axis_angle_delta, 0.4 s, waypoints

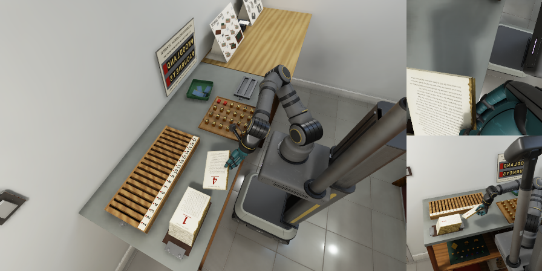R 312 271 177, 47 71 -52, -29 -43 -85, 5, tips 12 31 103, 17 49 104, 3 47 105. Base. Camera 223 632 887, 28 -52 -81, -90 -43 -4

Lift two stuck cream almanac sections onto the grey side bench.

position: 0.0 -0.1 0.0; rotation: 0.71 -0.70 -0.03 0.1; gripper: 0.0; thumb: 0.0 1.5 -0.7; index: 0.0 -0.8 -0.3; middle: 0.1 -0.5 -0.2
base: -0.1 -1.0 0.0
